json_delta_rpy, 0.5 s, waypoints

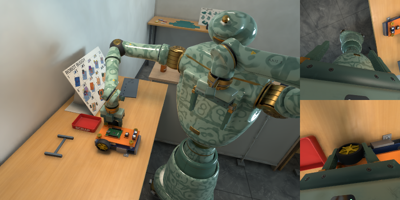R 415 -323 40, -5 -2 -100, -54 84 1, 64. L 330 100 351, 0 0 -100, 0 -100 0, 110. Base. Camera 816 282 728, -61 -55 -57, -71 69 9

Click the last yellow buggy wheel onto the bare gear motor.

{"right": {"position": {"x": 3.8, "y": 2.6, "z": -0.8}, "rotation": {"roll": -0.3, "pitch": 0.7, "yaw": 0.2}, "grip": 0.49}, "left": {"position": {"x": 3.4, "y": 2.0, "z": -1.2}, "rotation": {"roll": -0.1, "pitch": 0.2, "yaw": 0.0}}, "base": {"forward": 0.5, "left": 0.3, "turn_left": 0.1}}
